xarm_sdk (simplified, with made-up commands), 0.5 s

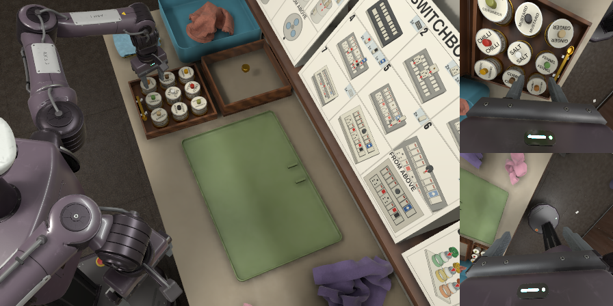R 334 -80 490, 0 0 -100, -48 -88 0, 110. L 141 659 111, 1 -2 -100, -73 -68 0, 50. Base. Camera 503 -262 1327, -5 48 -87, 99 12 1
right.set_servo_cartesian([334.4, -79.9, 490.5, 180.0, 0.0, -28.6])
right.set_gripper_position(850)
left.set_servo_cartesian([141.2, 659.1, 111.1, 179.9, -1.1, -46.8])
left.set_gripper_position(386)
base.move(0.0, 0.0, 0.0)

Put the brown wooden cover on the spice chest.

right.set_servo_cartesian([334.4, -79.8, 490.6, 179.9, 0.0, -28.6])
left.set_servo_cartesian([258.5, 708.3, 124.1, 180.0, -9.5, -13.4])
base.move(0.1, 0.0, 0.0)
